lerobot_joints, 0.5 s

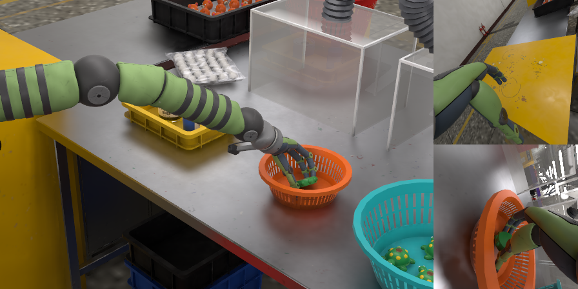R joints 73 59 5 44 7 11 -69, 356 -1074 774, -22 -48 -85, 90 -44 2, 73, tips 16 -2 145, 23 85 144, 6 86 144. L joints -40 34 -11 102 -56 33 70, 632 -20 1037, 0 0 -100, -100 0 0, 118, tips 15 27 141, 23 -110 144, 6 -110 144. Torso joints 462. Camera -1136 -873 1738, 87 1 -50, 1 -100 1
{"right_j1.pos": 72.7, "right_j2.pos": 59.2, "right_j3.pos": 5.4, "right_j4.pos": 44.0, "right_j5.pos": 7.4, "right_j6.pos": 10.8, "right_j7.pos": -68.9, "right_grip.pos": 62, "right_thumb_x.pos": 15.6, "right_thumb_y.pos": -2.3, "right_thumb_z.pos": 144.6, "right_index_x.pos": 23.3, "right_index_y.pos": 85.4, "right_index_z.pos": 143.7, "right_middle_x.pos": 6.2, "right_middle_y.pos": 86.2, "right_middle_z.pos": 143.8, "left_j1.pos": -40.0, "left_j2.pos": 33.7, "left_j3.pos": -11.4, "left_j4.pos": 101.6, "left_j5.pos": -56.3, "left_j6.pos": 33.2, "left_j7.pos": 70.3, "left_grip.pos": 100, "left_thumb_x.pos": 15.1, "left_thumb_y.pos": 27.5, "left_thumb_z.pos": 140.9, "left_index_x.pos": 23.1, "left_index_y.pos": -110.2, "left_index_z.pos": 143.8, "left_middle_x.pos": 6.1, "left_middle_y.pos": -110.3, "left_middle_z.pos": 143.7, "t1.pos": 461.9}

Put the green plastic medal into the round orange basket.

{"right_j1.pos": 72.8, "right_j2.pos": 59.2, "right_j3.pos": 5.5, "right_j4.pos": 44.1, "right_j5.pos": 7.4, "right_j6.pos": 10.7, "right_j7.pos": -69.0, "right_grip.pos": 66, "right_thumb_x.pos": 15.5, "right_thumb_y.pos": -5.1, "right_thumb_z.pos": 143.8, "right_index_x.pos": 23.2, "right_index_y.pos": 88.3, "right_index_z.pos": 144.0, "right_middle_x.pos": 6.2, "right_middle_y.pos": 88.9, "right_middle_z.pos": 144.1, "left_j1.pos": -40.0, "left_j2.pos": 33.7, "left_j3.pos": -11.4, "left_j4.pos": 101.6, "left_j5.pos": -56.3, "left_j6.pos": 33.2, "left_j7.pos": 70.3, "left_grip.pos": 100, "left_thumb_x.pos": 15.1, "left_thumb_y.pos": 27.5, "left_thumb_z.pos": 140.9, "left_index_x.pos": 23.1, "left_index_y.pos": -110.2, "left_index_z.pos": 143.8, "left_middle_x.pos": 6.1, "left_middle_y.pos": -110.3, "left_middle_z.pos": 143.7, "t1.pos": 461.9}
